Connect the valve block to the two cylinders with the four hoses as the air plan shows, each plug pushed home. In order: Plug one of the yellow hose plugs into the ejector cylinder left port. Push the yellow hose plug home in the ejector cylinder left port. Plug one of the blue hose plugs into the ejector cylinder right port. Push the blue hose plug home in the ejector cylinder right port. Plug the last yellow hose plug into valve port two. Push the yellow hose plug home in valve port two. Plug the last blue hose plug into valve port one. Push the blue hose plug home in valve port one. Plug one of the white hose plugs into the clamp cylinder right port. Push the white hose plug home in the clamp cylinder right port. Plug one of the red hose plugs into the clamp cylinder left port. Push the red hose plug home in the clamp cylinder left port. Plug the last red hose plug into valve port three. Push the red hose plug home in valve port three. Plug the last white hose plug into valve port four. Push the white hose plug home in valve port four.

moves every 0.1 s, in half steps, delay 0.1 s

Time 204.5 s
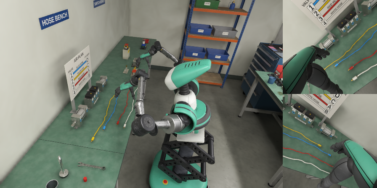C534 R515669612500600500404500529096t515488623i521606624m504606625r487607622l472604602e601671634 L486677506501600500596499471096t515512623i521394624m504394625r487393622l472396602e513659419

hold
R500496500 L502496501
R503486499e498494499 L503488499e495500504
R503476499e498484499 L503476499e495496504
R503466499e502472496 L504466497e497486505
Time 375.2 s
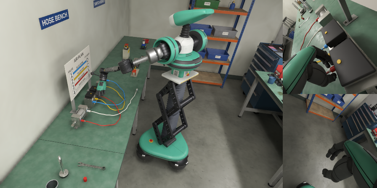C534 R579704708499600500570501571032t515523625i524570625m506570625r490540566l479539560e642639710 L425732583501600503513497599021t515471624i523435625m506436625r490460564l479462557e481643554

Lt500495500i500504500m500505500l500499502
hold
Lt500495500i500504500m500505500
Lt500495500i500504500m500505500
Lt500500499i500504500m500505500
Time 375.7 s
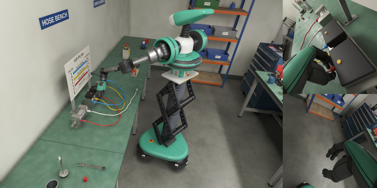C534 R579704708499600500570501571032t515523625i524570625m506570625r490540566l479539560e642639710 L425732583501600503513497599012t515467625i523439625m506440625r490460566l479461559e481643554

L499500502t500501500i500499500m500505500
L499500502501498498500m500506500
L498498504m500506500
L495498506499500497500m500507499
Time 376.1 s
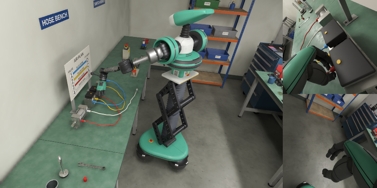C534 R579704708499600500570501571032t515523625i524570625m506570625r490540566l479539560e642639710 L425732583502600503512497599011t515469625i523439625m506445626r490460566l479461560e481643554

L492498507t500496499m500503498
L487498507t503473490i498512496m499513492r500500499l500500499
L483498507t507454474i496523490m498524484r500500497l500500497
L480496508t511444458i495529484m496531476l501500497
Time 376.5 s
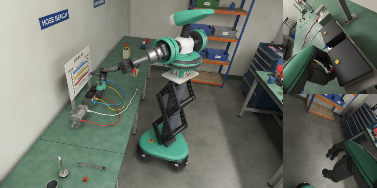C534 R579704708499600500570501571032t515523625i524570625m506570625r490540566l479539560e642639710 L425732583504600502512497599008t514467624i523440625m506446627r490460566l479461559e481644556

L476494508t511446459r500500497
L472496506r500500497l501499498
L470496510i496530484m497530478l500500498
L468496515t512448460r500500497l500500498
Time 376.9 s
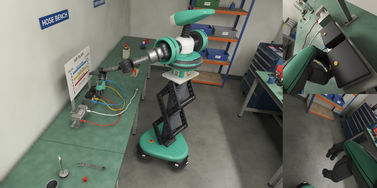C534 R580704707499600500570501571032t515523625i524570625m506570625r490540566l479539560e642639710 L424732583504600501512498599003t513463623i523441625m506448626r490460562l479461556e481644558

L471498512m496531477r500500497l500500498
L466496514
L461496514t512447460i495531484r500499498l500499498
L493506501500500500500
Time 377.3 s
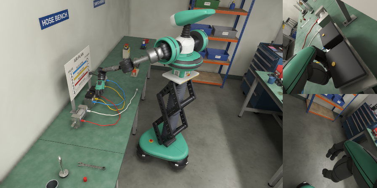C534 R580704707499600500570501571032t515523625i524570625m506570625r490540566l479539560e642639710 L423732584505600501512498599003t513462623i523441625m506448626r491460559l479460553e481645561

hold
Lt511446459i495531483m496531477r499499499l500499499
hold
hold
